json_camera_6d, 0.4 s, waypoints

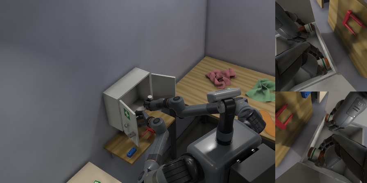R 83 78 1976, -34 -21 92, -91 32 -26, 34, tips 17 19 123, 26 70 125, 6 70 125, -15 69 121. L -24 185 1888, -87 25 41, -18 63 -76, 33, tips 17 -19 124, 26 -69 125, 6 -70 125, -14 -64 121. Base. Camera 1501, -9 -78 -62
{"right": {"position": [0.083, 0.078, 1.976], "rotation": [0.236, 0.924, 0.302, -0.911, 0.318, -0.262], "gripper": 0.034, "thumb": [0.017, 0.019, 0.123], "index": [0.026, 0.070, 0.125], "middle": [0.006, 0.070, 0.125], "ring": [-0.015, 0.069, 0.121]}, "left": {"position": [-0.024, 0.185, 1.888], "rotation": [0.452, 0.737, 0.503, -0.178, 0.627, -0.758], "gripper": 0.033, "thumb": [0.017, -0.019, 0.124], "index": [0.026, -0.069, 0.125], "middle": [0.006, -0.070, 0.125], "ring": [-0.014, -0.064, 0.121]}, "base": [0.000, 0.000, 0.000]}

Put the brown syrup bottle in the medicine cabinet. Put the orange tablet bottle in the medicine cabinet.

{"right": {"position": [0.059, 0.069, 1.993], "rotation": [0.238, 0.928, 0.285, -0.912, 0.315, -0.263], "gripper": 0.020, "thumb": [0.018, 0.035, 0.120], "index": [0.025, 0.062, 0.123], "middle": [0.006, 0.066, 0.123], "ring": [-0.015, 0.067, 0.121]}, "left": {"position": [-0.048, 0.176, 1.905], "rotation": [0.476, 0.729, 0.492, -0.178, 0.627, -0.758], "gripper": 0.019, "thumb": [0.018, -0.031, 0.122], "index": [0.026, -0.063, 0.124], "middle": [0.006, -0.066, 0.124], "ring": [-0.014, -0.062, 0.121]}, "base": [0.000, 0.000, 0.000]}
